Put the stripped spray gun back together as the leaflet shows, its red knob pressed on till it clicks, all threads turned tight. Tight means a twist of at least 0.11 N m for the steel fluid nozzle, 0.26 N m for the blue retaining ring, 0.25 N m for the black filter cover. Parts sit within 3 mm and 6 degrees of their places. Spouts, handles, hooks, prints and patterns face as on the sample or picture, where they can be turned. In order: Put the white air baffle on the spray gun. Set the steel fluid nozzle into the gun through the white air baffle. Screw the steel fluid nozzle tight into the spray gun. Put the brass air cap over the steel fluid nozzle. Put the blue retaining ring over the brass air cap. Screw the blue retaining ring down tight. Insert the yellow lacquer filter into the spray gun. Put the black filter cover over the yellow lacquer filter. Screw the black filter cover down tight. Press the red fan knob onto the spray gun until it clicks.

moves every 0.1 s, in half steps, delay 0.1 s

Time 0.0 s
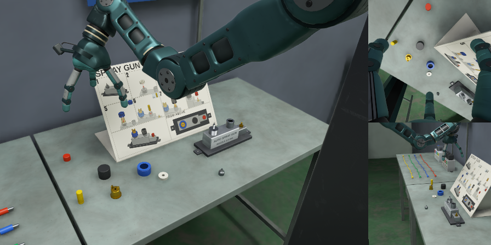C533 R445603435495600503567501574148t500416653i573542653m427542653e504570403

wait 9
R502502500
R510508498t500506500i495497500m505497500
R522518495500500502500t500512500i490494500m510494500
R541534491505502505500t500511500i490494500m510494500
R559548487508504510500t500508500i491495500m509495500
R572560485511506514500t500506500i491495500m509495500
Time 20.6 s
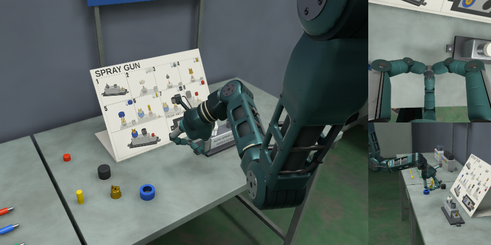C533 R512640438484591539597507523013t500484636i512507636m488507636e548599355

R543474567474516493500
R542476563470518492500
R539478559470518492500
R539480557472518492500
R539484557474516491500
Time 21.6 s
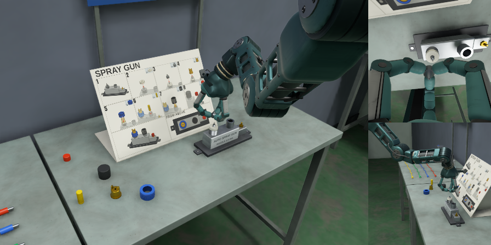C533 R532634466500600500600500497013t500484636i512507636m488507636e550577399

R500510498500500500500i490496493m510496493
Ri490496493m510496493
Ri490496493m510496493
Ri490496493m510496493
Ri490496493m510496493
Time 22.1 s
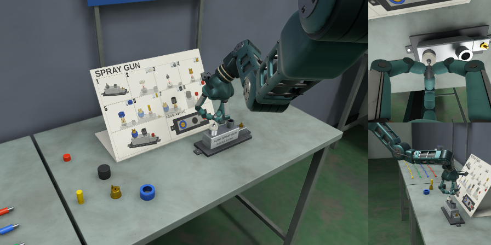C533 R533637466500600500600500496013t500484636i512507636m488507636e550576400

Ri490496493m510496493
Ri490496493m510496493
R500504500502500498500i490496493m510496493
R498510500i490496493m510496493
R498512500502500498500i490496493m510496493
R500510500i490496493m510496493
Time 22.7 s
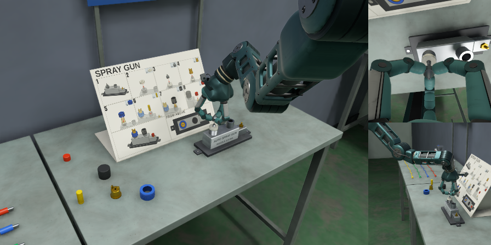C533 R532638466501600501600499496012t500484636i512507636m488507636e550576399

R500510498i490496493m510496493
R500510500i490496493m510496493
R500508500i490496493m510496493
R500508500i490496493m510496493
R500510500i490496493m510496493
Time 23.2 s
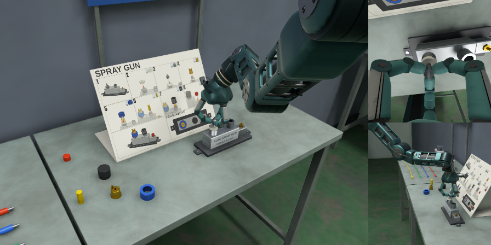C533 R532641466502600501600498496012t500484636i512507636m488507636e550576399

R500510500i490496493m510496493
R500508500i490496493m510496493
R500510500i490496493m510496493
R500506500i490496493m510496493
Rt500504499i490496494m510496494
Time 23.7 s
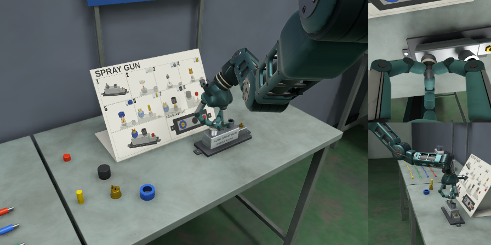C533 R533643466502600501600498496013t500484636i512507636m488507636e550576400

Ri490496494m510496494
Ri490496494m510496494
Rt500503498i492497495m508497495
R498504500500498500500t500501499i497499498m503499498
R498502500500496500500t500499500i501500500m499500500
R500502500498494500500t500498500
R500502500500496498500t500498500i502501500m499501500
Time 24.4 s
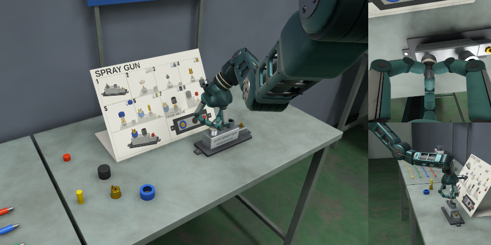C533 R532643466502600501600498498015t500483636i513507636m487508636e550575400

R498498500499502488500t500497500i502501500m498501500
R496496501499506476500t500497500i503502500m497502500
R496494501498504470500t500499500
R498494498500494471500i503502500m497501500
R500494500502458481500
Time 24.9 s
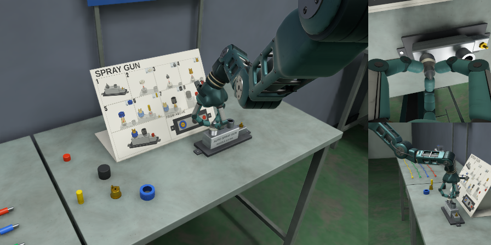C533 R533642466518598500598482497022t500480636i516509636m484509636e546575401

R500498500500418492500
R500498500500396498500t500499500
R502500498498392500500
R500500500498392500500
R498500500500392500500
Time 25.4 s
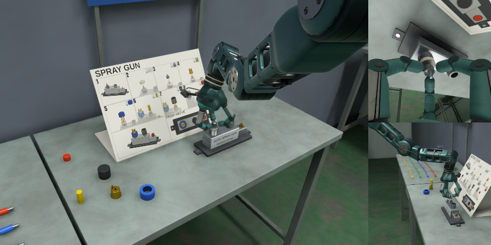C533 R533642467518597517570476567025t500479636i518510636m482510636e543571404

R498500500500392500500
R500500498498392500500
R500498500498392500500
R498498500500392500500
R498500498500392500500
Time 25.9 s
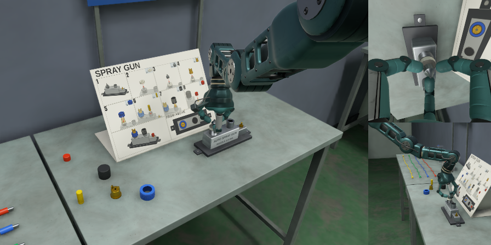C533 R532642467496597524484476596025t500479636i518510636m482510636e541567406

R498500498500390500500
R500500500500392500500
R500500500500392498500
R500500500500392498500
R498500498500392500500
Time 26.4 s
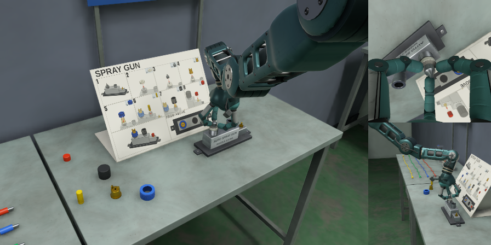C533 R532642467478597510411476539025t500479636i518510636m482510636e540570404

R498500498500392500500
R500500498500392500500
R500500500500392500500
R500500500500392500500
R500500500502392500500
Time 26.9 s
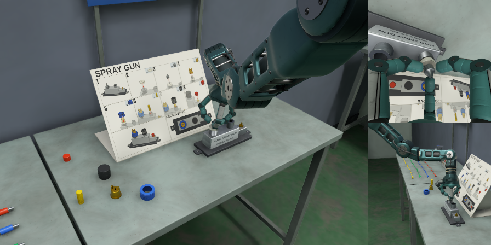C533 R532642466480597487418476448025t500479636i518510636m482510636e540574400

R500500500502392500500
R500502498500392500500
R500500500500400500500
R502500500500436500500
R502500500500476500500
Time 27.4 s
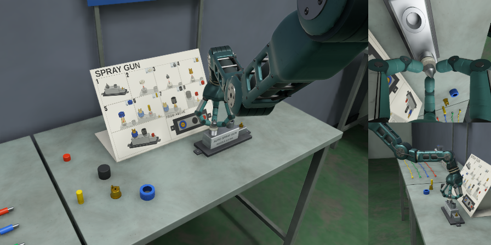C533 R532642466499597476493476403025t500479636i518510636m482510636e541577397

hold
hold
R500500500500502500500t500503500i498499500m502499500
R500500500500506500500t500505500i496498500m504498500
R500500500500514500500i496498500m504498500
R500500498500528500500t500504501i496498500m504498500
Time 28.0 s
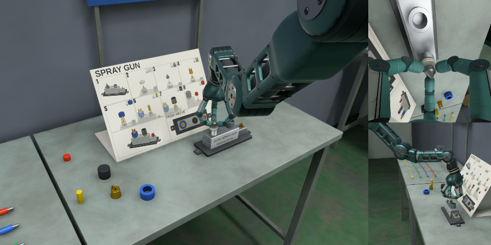C533 R532642466499597476495476403021t500482636i516509636m484509636e542577397

R502500498500558500500t500503501i496498500m504498500
R500500498500588500500t500499500i499500500m501500500
R500500498500604500500t500502497i495497496m505497496
R500500498500606500500t500506495i491495493m509495493
R500500500500608500500t500509494i489493491m511493491
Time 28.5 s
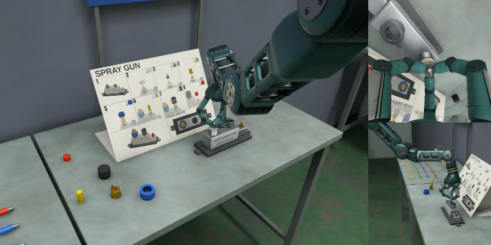C533 R532642466486597481442476422015t500484636i513508637m487508637e541577398

R500498500500608500500i490494492
R500498500500606500500i490494493
R500498500500606500500
R500498500500606500500
R500498500500606500500
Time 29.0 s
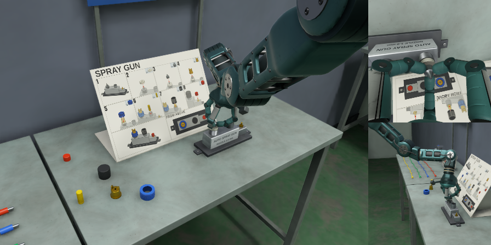C533 R532642466476597501403476504013t500484636i512507636m487507636e540573402

R500498500498606502500
R500498500500608502500
R500498500500606500500
R500498500500606500500
R500498500500606502500
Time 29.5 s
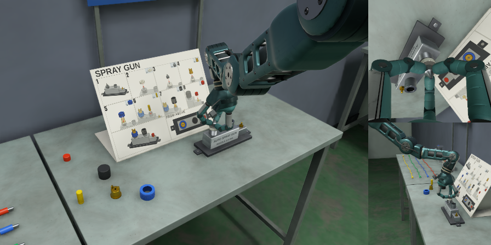C533 R532642467488597520448476582013t500484636i512507636m487507636e540568406

R500500500500608502500
R500500500500608500500
R500498500500606500500
R500498500502606500500i491494493m510493492
R500500500502606500500i491494493m510493492
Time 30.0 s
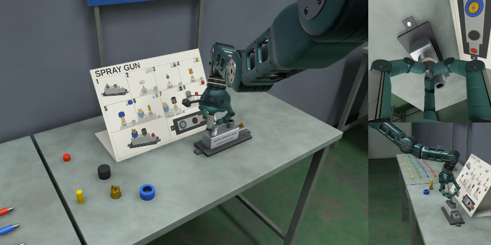C533 R532642467510597521538476589013t500484636i512507636m487507636e542568406

R500500500502608500500i491494493m510493492
R500498500502608502500i491494493m510493492
R500498500500606502500i491494493m510492492
R500500500500606500500i491494493m510492492
R500500500500606498500i491494493m510492492
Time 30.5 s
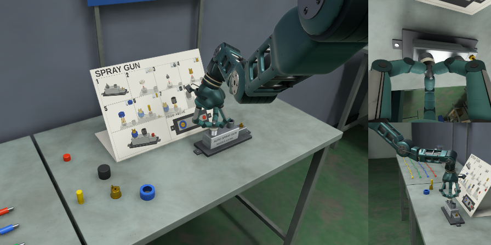C533 R533642466523597504595477519013t500484636i512507636m487507636e544573402

R500498500502606498500i491494493m510492492
R500498500502606500500i492494493m510492492
R500500500502606500500t500509493i492494493m509492492
R500500500500606500500i492493493m509492492
R500498500500600500500i492493494m509492492
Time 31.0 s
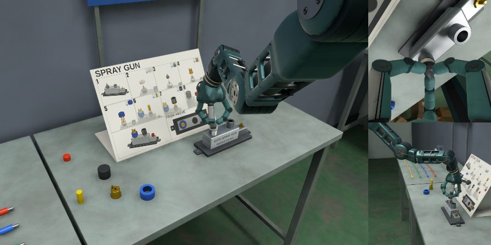C533 R533642466517597483570476432013t500484636i512507636m487507636e543577398

R498498500500564500500i492493494m509492492
R498498500500524498500i492493494m509492492
R498498500500504498500i492493494m509492492
Ri492493494m509492492
Rt500505496i495496496m506494495
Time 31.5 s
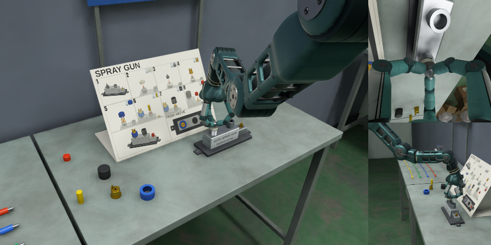C533 R533642466508597478530477408013t500484636i513507636m487507636e543578397

R498498500500496500500t500502499i498498499m502498499
R498498500498494500500t500499500i501500500m499500500
R498498500498490500500t500498500
R498500500498482500500t500497500i501501500m499501500
R500500500500450500500t500497500i502501499m498501499
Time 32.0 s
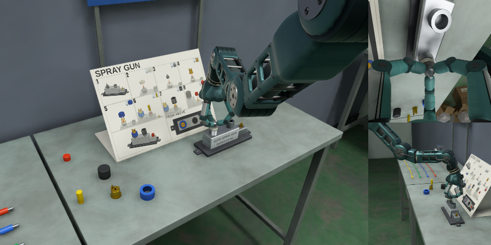C533 R532642466508597478534476409016t500483636i514508637m486508637e543578397

R500500498500414500500t500497500i503501499m497502499
R500500498500396500500
R500500498500392500500m498501500
R500500500500392500500i501501501
R500500502498392500500m499500501
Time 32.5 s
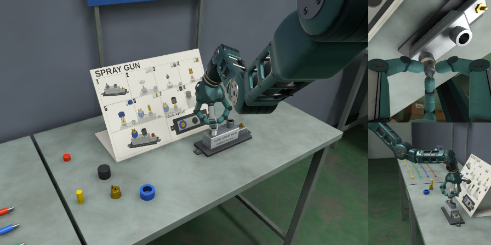C533 R533642466521597489586476454023t500480636i517510636m483510636e543576399

R500500502498392500500t500500501
R500500500500392500500
R502500500500394500500
R500500500500394500500
R500498500500392500500
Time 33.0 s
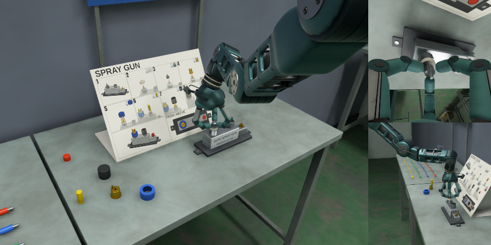C533 R533642467521597511586476545024t500479637i517510636m482510637e543572403

R500500500500392500500
R500500500498392500500
R498500500498392500500
R498498500500392500500
R498500500500394500500
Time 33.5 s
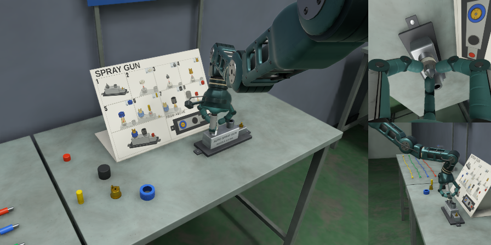C533 R532642467502597524510476597024t500479637i517510636m482510637e542567407

R500500498500394498500
R498500500500392500500
R498500500500392500500
R500500500500392500500
R500500498500392500500
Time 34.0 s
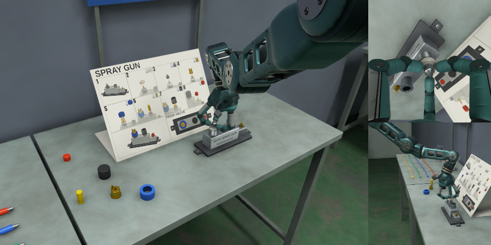C533 R532642467481597515426476563024t500479637i517510636m482510637e540568405

R498500498500392500500
R498500498502394500500
R500500500502394500500
R500500498500392500500
R500500500500392500500
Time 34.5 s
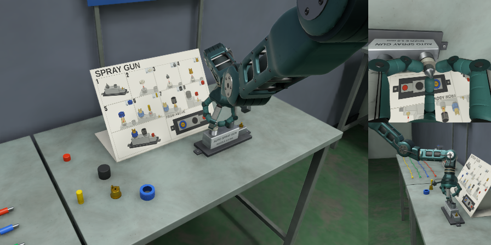C533 R532642466477597494407476474024t500479637i517510636m482510637e540574401

R500500500500394500500
R500500500502394500500
R500500498502392500500
R502500498500400500500
R502500500500436500500
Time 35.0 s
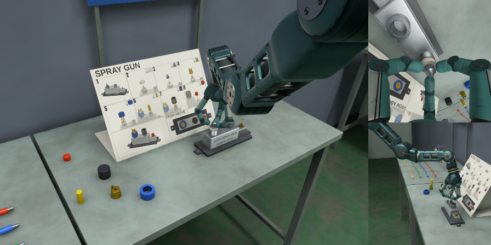C533 R532642466492597477470476408024t500479637i517510636m482510637e541577398

R502500500500474500500
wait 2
R500500500
hold
R500500500500502500500t500505500i496497500m504497500
R500500500500504500500
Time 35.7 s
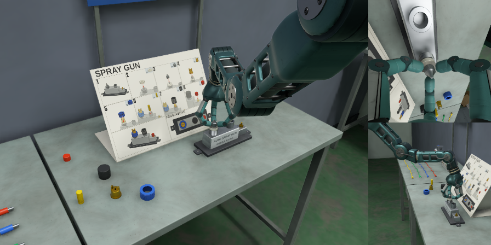C533 R532642466499597476497476403024t500479637i517510636m482510637e542577397

R500500500500510500500t500505500i495497500m505497500
R500500500500520500500t500504500i495497500m505497500
R500500498500542500500t500500499i499499499m501500499
R500500498500574500500t500503497i495497496m505497496
R500502498500598500500t500506495i490494492m509495492
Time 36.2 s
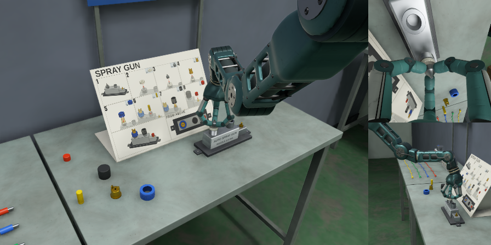C533 R532642466495597477481476405015t500484637i514508638m486508638e542577398

R500500500500606500500t500509494i488493491m512493491
R500500498500606500500m511494492
R500498498500606500500
R498498498500606500500
R498500498498606500500
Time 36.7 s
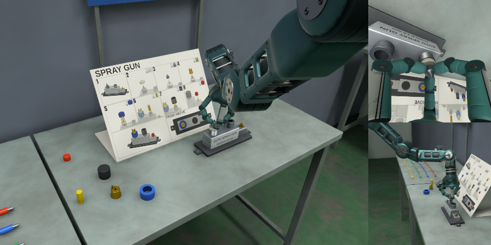C533 R532642466478597490412476458013t500484636i513507636m488507636e540575400

R498498498498608500500
R498498500500606500500
R498500500500606500500
R498498500500606500500
R498498500500608502500
